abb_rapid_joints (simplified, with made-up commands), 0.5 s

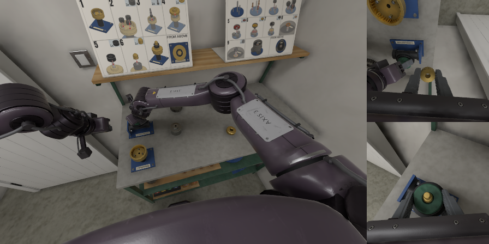R joints 90 -3 -110 65 -42 -13 -56, 622 153 962, 48 33 -81, 57 -82 0, 56. L joints 121 65 -117 129 -69 -17 151, 488 245 1080, 52 1 -85, 1 100 1, 28. Torso joints 792. Base. Head -12 51. Camera 131 -13 1497, 61 -13 -78, -21 -98 0
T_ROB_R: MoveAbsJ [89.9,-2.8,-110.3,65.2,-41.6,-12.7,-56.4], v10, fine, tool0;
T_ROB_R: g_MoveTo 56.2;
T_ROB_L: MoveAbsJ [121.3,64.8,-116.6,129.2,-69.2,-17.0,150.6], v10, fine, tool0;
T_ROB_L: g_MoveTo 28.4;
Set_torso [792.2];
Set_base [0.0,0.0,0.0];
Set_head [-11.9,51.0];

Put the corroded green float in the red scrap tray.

T_ROB_R: MoveAbsJ [95.9,-1.0,-107.6,69.3,-46.5,-10.4,-53.4], v150, fine, tool0;
T_ROB_R: g_MoveTo 50.0;
T_ROB_L: MoveAbsJ [121.1,64.8,-116.7,129.3,-69.0,-17.3,150.5], v10, fine, tool0;
T_ROB_L: g_MoveTo 16.3;
Set_torso [794.1];
Set_base [0.0,0.1,0.0];
